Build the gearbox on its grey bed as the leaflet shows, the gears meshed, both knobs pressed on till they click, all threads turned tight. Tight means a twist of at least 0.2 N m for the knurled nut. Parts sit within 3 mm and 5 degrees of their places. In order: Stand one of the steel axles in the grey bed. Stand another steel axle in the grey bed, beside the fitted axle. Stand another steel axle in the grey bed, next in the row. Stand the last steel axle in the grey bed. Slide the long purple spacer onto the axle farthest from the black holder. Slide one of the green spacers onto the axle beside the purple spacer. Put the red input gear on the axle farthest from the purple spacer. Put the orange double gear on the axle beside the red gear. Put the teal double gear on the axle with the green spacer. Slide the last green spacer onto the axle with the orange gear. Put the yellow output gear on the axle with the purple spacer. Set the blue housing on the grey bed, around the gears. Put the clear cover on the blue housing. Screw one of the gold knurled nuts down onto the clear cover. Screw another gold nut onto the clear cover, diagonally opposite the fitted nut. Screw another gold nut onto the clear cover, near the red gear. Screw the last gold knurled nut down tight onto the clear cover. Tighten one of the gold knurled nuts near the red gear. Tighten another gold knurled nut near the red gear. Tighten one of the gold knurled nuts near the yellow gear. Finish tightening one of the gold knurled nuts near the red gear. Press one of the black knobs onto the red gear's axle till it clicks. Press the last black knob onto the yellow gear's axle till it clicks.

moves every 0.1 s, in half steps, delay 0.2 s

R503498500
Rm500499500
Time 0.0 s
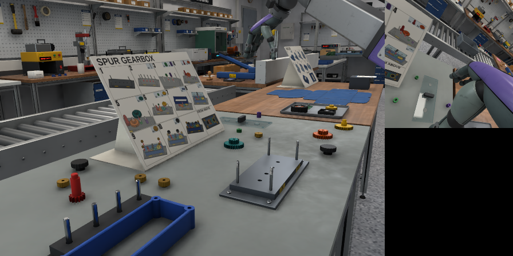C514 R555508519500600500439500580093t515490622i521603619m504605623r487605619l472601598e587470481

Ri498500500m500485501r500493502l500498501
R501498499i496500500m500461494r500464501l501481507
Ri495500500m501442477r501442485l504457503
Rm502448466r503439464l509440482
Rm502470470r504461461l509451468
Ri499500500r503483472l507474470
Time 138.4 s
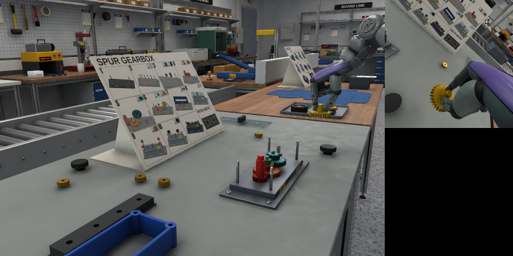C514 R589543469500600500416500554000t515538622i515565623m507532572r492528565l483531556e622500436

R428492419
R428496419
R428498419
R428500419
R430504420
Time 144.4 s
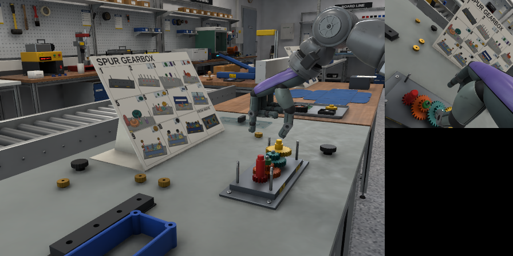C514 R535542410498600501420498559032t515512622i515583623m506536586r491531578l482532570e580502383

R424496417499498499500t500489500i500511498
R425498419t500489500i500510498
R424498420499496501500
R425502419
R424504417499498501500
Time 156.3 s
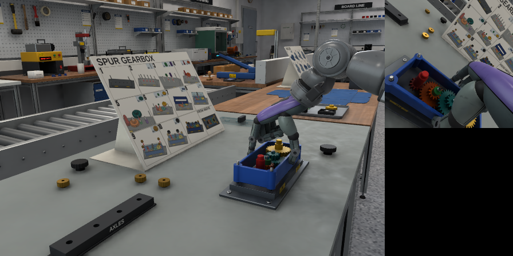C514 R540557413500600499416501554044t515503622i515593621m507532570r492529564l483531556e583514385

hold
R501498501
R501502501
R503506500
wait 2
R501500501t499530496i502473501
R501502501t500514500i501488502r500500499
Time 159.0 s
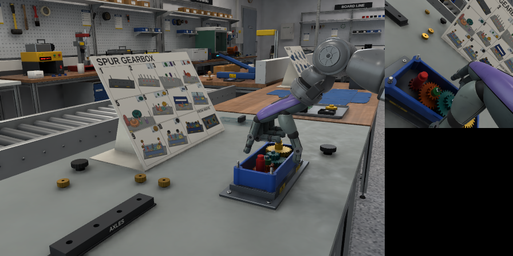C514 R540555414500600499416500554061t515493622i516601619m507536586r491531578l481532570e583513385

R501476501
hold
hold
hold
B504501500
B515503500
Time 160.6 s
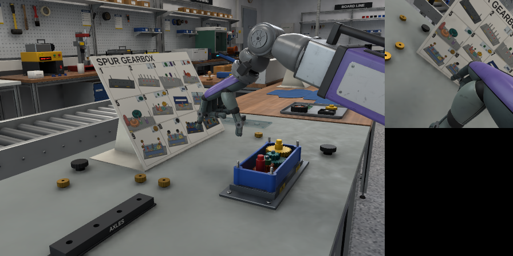C514 R512548438500600499416501554061t515493622i516601619m507536586r491531579l482532570e555506410

hold
hold
hold
hold
R509482520500508500500i500499501
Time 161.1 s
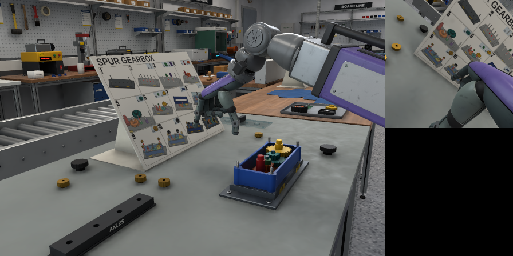C514 R512547439500600499416501554061t515493622i516601619m507536586r491531579l482532570e554506411

R515468542500516500500t500504499i499496501
R525468567500524500500t500507500i499493502
R532476585500532500500t500510500i499490502
R534484592500536500500t500511500i500491502
R532490588503536500500t500502500i500499500r500500499
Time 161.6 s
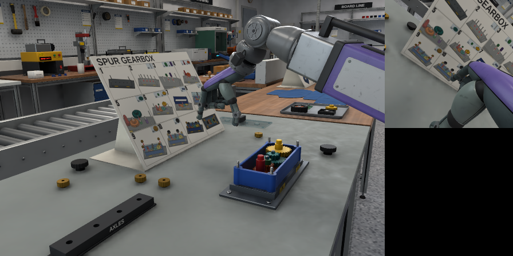C514 R514543447500600499422501562056t515496622i515598620m507536586r491531579l482532570e555502417

R531494584503536500500t501511500i501491501m500499498r500499497l501500498
R528496578501536499500t500499500i500501500m500500501r500500499l500500501
R526498577501536499500t500502500i500499501
R528498576503538500500i500497501
R526500571503538500500t500502500i500497501
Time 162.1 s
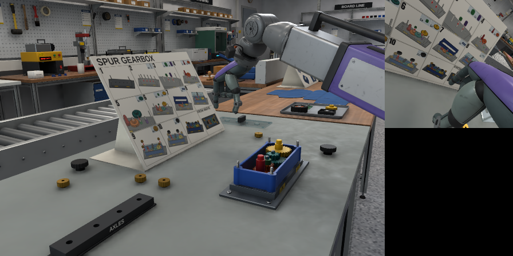C514 R522540471500600499446501584038t515508622i515587622m507536585r491531577l482532569e555499431

R526502571501536499500
R525504573501536499500t500501500i500501500
R526504571503536500500
R525506570503536500500
R525506570500538500500
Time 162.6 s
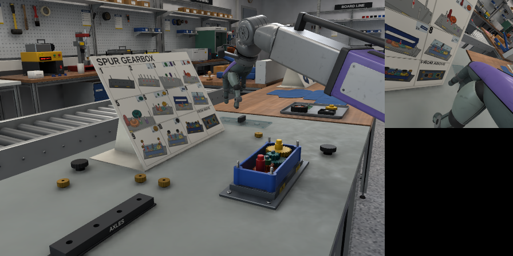C514 R529541491500600499478501597038t515508622i515586623m507536587r491531578l482532570e553498445

R526508571500538500500
R528510576501536499500
R528512576501536499500
R526514577501536499500
R528518581501536499500
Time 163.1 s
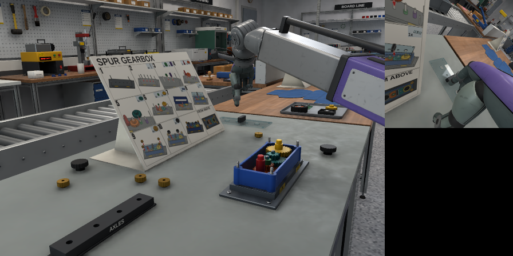C514 R536543510499600499511501599038t515508622i515587623m507536587r491531578l482532570e549500462

R531522584501536499500
R529530583503534500500
R526536574503530500500
R520538552501522499500
R512534528500514500500
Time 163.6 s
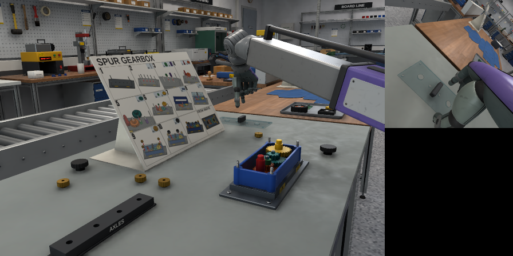C514 R543549533500600500543501590038t515508622i515587623m507536587r491531578l482532570e546504484

R506518508
R503506503
R501498499501500499500
hold
hold
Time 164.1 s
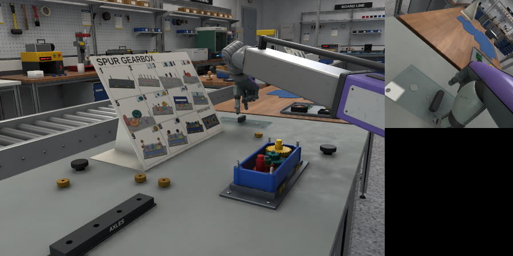C514 R546557540500600499554501584038t515508622i515587623m507536587r491531578l482532570e546510493

R500514500
R500530500
R501532499
R503526497501502501500i500497500
R501518499t500504500i500494501
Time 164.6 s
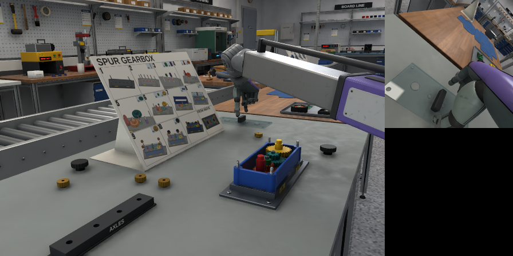C514 R546560541500600500554500584038t515508622i515587623m507536587r491531578l482532570e545514493

R500508500i500496501
R501502499i500495500
hold
Rt500501500
Rt500502500i500496500
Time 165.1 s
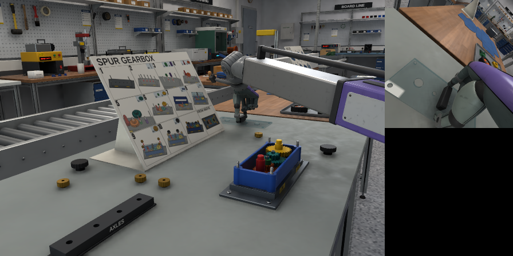C514 R546565540500600500555500584032t515512622i515581623m507536587r491531578l482532570e545518493

Rt500503500i500494500
Rt500504500
Rt500504500i500501500
Rt500504499i500496500
Rt501515497i501484498m500499497r500499497l501500498
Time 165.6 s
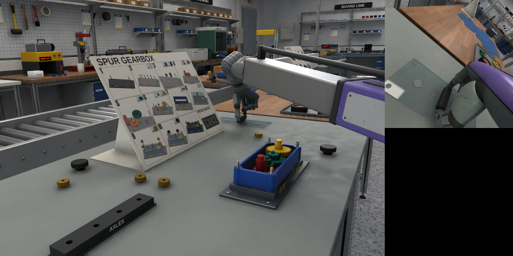C514 R546565540500600500555500584026t515515622i515576623m507536587r491531578l482532570e545518493

Rt502525493i503471494m500498496r500499496l502499496
R501494499t502529492i504468492m500498496r500499496
R501480499t503530491i505467491m500498496r500499496l502499496
R501464499m500498496r500499496l502499496
R501452499t502531490i503468491m500498496r500499496l501499496
R501448499t503530491m500499496r500499496l501499496
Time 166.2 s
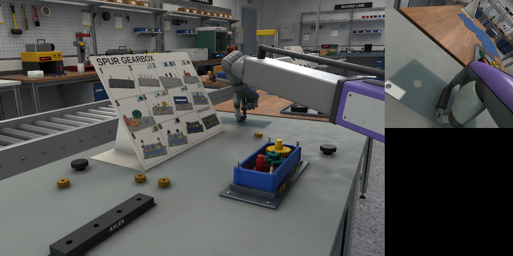C514 R546563540500600500555500584022t515517622i516573623m507534583r492530575l483531566e545517493

R501456499t505530491m500499496r500499496
R500468500t505531490m500499496r500499496l501500498
R501484501m500499496r500499496l500501498
hold
Rt501531490m500500497r500500496l500501499
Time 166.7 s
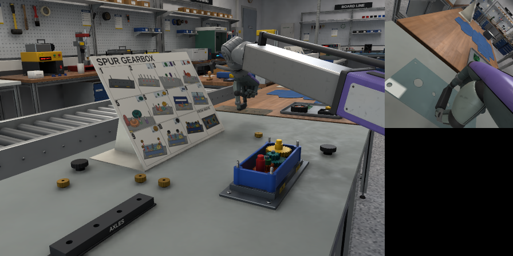C514 R545552540500600500555500584021t516517622i514573623m507532576r492528570l484529560e545507493

hold
Rm500500497r500500497l500501499
R502496504 B499501500
R502496510 B496504500
R502496516m500501499r500501498 B493506500
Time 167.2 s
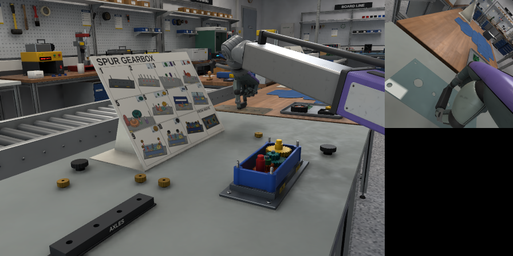C514 R546552541500600500554500584021t515517622i514573623m507532572r492528566l483531557e545507493

R503496517 B492507500
R503498517 B493506500
R500498511 B495504500
R500498506
hold
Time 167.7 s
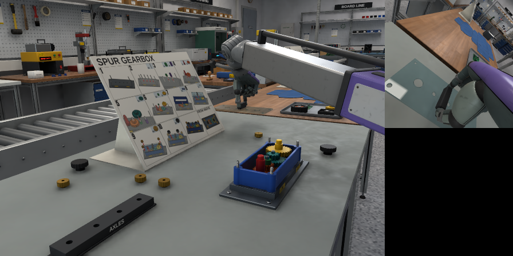C514 R546552540500600500555500584021t515517622i514573623m507532570r492529564l483531557e545507493

hold
hold
R503494497
R507480487500496500500
R513466474500490500500
